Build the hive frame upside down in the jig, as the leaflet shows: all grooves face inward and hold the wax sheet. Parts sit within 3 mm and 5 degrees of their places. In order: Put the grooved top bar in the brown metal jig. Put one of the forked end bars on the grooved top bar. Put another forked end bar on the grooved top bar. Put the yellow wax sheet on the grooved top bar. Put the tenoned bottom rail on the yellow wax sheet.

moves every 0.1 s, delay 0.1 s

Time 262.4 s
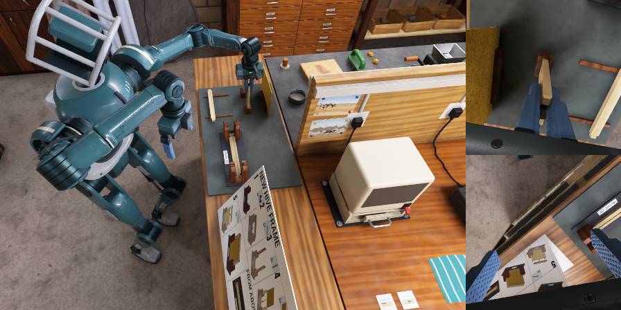C553 R460683402500600501536499593110e407640351 L517728515500600500401500487009e461691561

L500487500
L500477499
L500467497500501500500e507490495
L500470489500505500500e510490489
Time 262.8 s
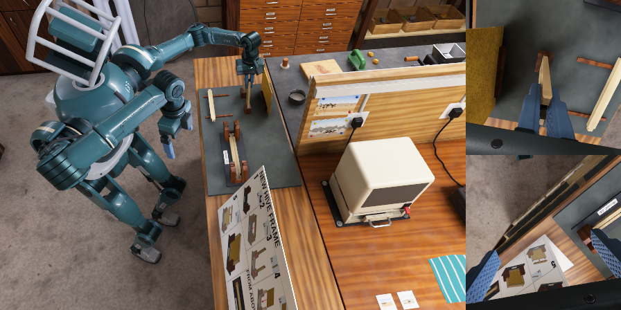C553 R461683402500600501536499593110e407640351 L517719514500600500401500488009e463689560

Re499500500 L500479479500510500500e512491487
L499486469500515500500e514490484
L499489464500517500500e514484482
L499489462500518500500e513482482
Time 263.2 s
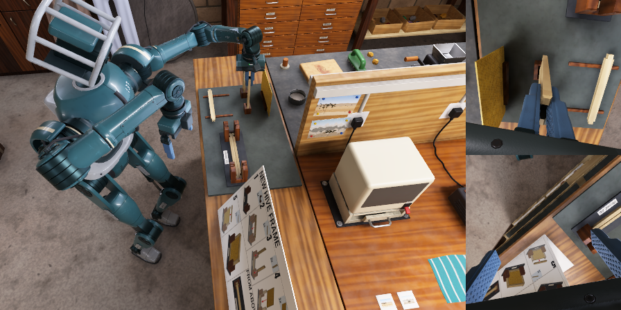C553 R461683402500600501536499593110e407640351 L517711502500600500400500508009e469683553

L499489462499519500500e513482480
L498490462499519500500e512482479
L498491463500518500500e512482476
L498491462500518500500e511483475
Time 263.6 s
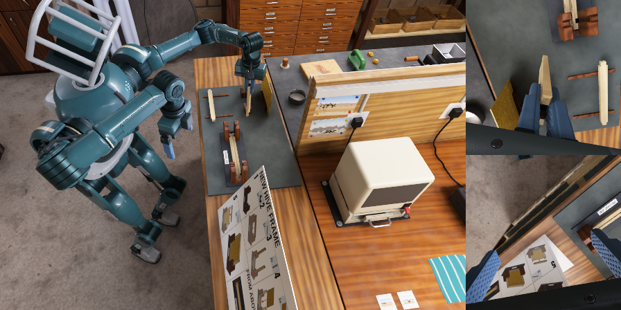C553 R461683402500600501536499593110e407640351 L516707485500600499407500536009e474675543

L497492462500518500500e510487475
L496493462499519500500
L496495462500519500500
L495497461500518500500e507487472
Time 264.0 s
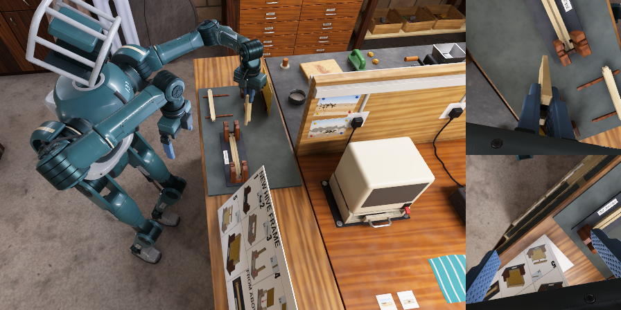C553 R460683402500600501536499593110e407640351 L515703468500600499421500561009e479671531

L494497462500518500500e505486472
L494497462499518500500
L493499462499518500500
L492501462500519499500
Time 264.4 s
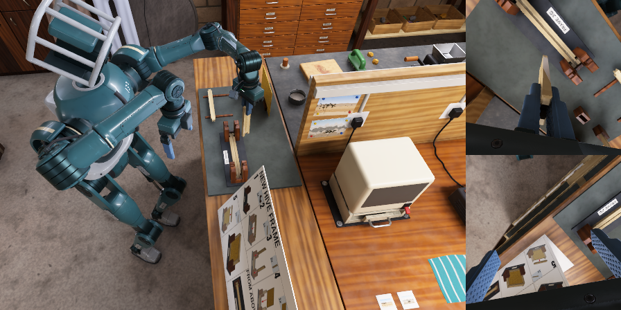C553 R460683402500600501536499593110e407640351 L512703453500600499438500579009e481667521

L492502462500519499500
L492502461500518500500
L492501461500518500500
L492501463500518500500
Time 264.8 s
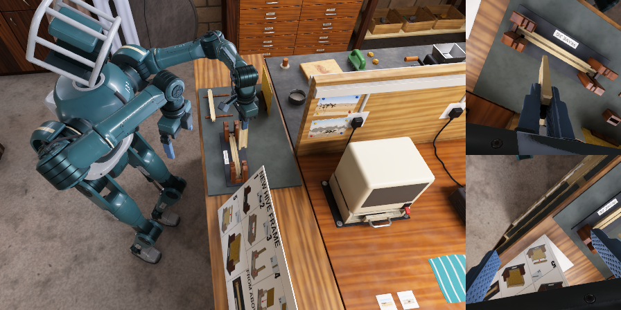C553 R460683402500600501536499593110e407640351 L508703436500600500463500593009e483667506

L492502465499517500500
L494502473499513500500
L496501482500509500500
L498500491
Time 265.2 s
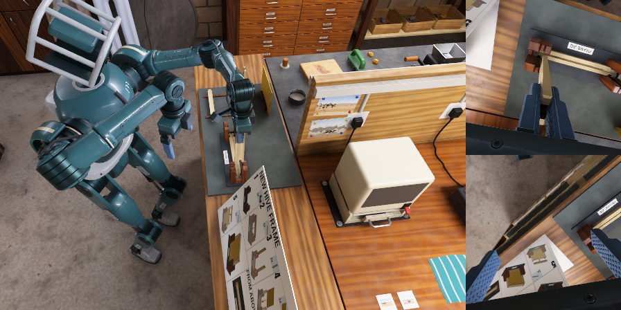C553 R460683402500600501536499593110e407640351 L505704422500600499487500599009e481667491

L499500497500501499500
hold
hold
L500505500
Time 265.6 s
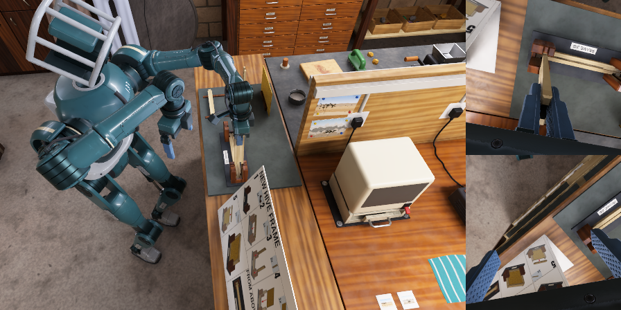C553 R460683402500600501536499593110e407640351 L505704421500600499488501599009e481667490

L500512500
L500519501
L500525500
L500530500
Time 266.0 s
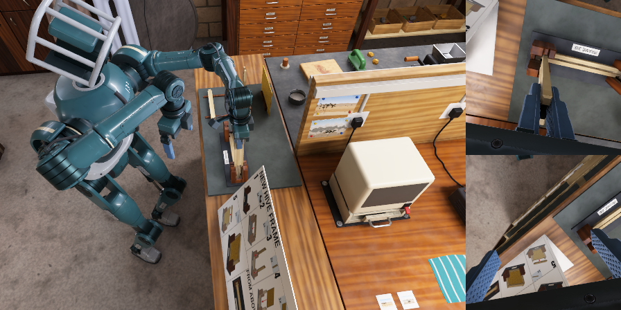C553 R460683402500600501536499593110e407640351 L505712421500600499487501599009e483671492

L500531500
L500526500
L500519500
L500514500
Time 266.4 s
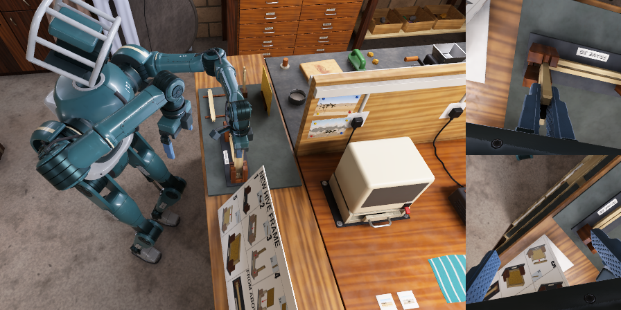C553 R461683402500600501536499593110e407640351 L505722421500600500487500599009e484675493

L500511500e500502503
L500506500
L500502500
hold
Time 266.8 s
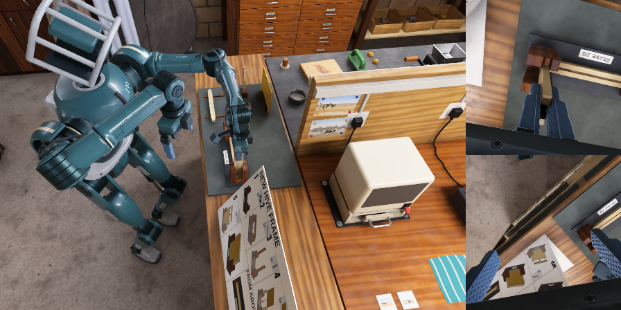C553 R460683402500600501536499593110e407640351 L505726421501600499487501599009e484677493

hold
L500502500500500500511
hold
hold
hold
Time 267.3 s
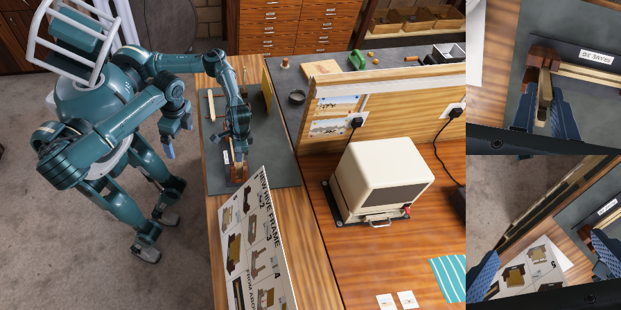C553 R461683402500600501536499593110e407640351 L505726421500600499487501599020e484677493

L500496500500500500533
L500489500
L500479500
L500470500
